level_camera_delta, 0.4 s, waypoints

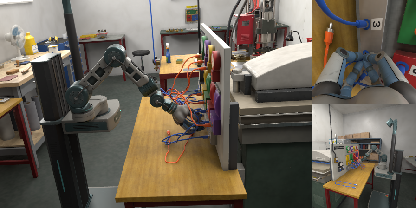R 178 640 1310, 80 60 -4, 39 -56 -73, 4, tips 0 -17 154, 9 0 157, 0 6 157, -16 0 154. Base. Camera 1522, -3 36 93, 100 7 0

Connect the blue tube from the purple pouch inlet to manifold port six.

R506500500500499500496t500530478i453500451m500455451r542500462 B500500500
